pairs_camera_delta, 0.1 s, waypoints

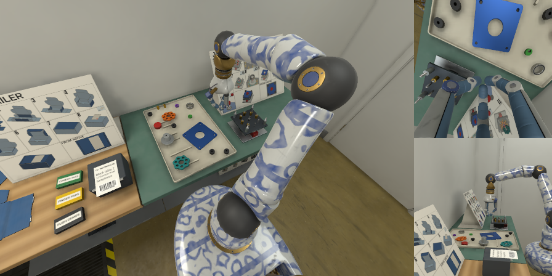R 57 -140 711, -1 59 80, -42 -73 54, 8, tips 0 -12 146, 10 6 146, -10 6 147. Base. Camera 613, 0 -60 -80

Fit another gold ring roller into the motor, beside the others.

position x=-92 y=-21 z=+41 rotation rx=+1.7 ry=-2.0 rz=-1.5 grip=+1 thumb thumb_x=+0 thumb_y=-1 thumb_z=+0 index index_x=+1 index_y=+1 index_z=+1 middle middle_x=-1 middle_y=+1 middle_z=+1 | base forward=+0 left=+0 turn_left=+0.0
